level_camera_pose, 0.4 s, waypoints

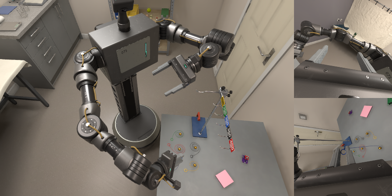R 139 778 214, 71 53 46, -15 76 -63, 18. L 45 477 417, -88 32 -36, -44 -23 87, 92. Base. Camera 1106, -2 81 59, 100 2 0
R535695303571553546485576437018 L511619354412532464456477587092 B500500500

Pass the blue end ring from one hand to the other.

R534691303576533556488592463014 L514631339422547458443473577071
